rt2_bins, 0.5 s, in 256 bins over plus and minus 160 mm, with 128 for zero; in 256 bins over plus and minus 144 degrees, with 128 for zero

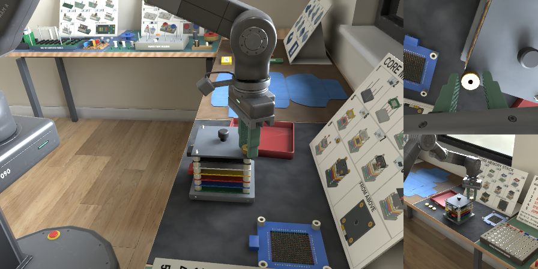R 713 46 882, 0 0 -100, -55 83 0, 31. Base. Camera 789 -516 1241, -26 83 -50, 96 27 -4

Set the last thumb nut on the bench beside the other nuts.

0 128 128 128 128 128 71 182 128 128 128
